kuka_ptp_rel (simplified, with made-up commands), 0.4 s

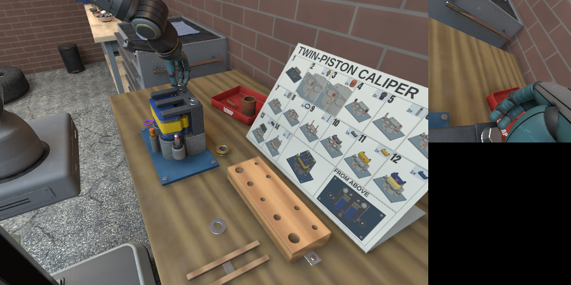R joints -10 12 -16 114 51 40 -84, 485 54 174, 0 0 -100, 72 69 0, 29, tips 12 19 105, 20 60 105, 5 60 105. Torso joints 591. Base. Camera 305 -563 457, 32 72 -62, 90 -43 -3

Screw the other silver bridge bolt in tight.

PTP_REL {A1 0.08, A2 0.03, A3 -0.02, A4 -0.02, A5 0.06, A6 0.14, A7 -0.33}
GRIP(18.6)
SET_thumb({thumb_x 0.8, thumb_y 7.1, thumb_z 0.3})
SET_index({index_x 0.1, index_y -5.5, index_z 0.2})
SET_middle({middle_x -0.2, middle_y -5.3, middle_z -0.1})
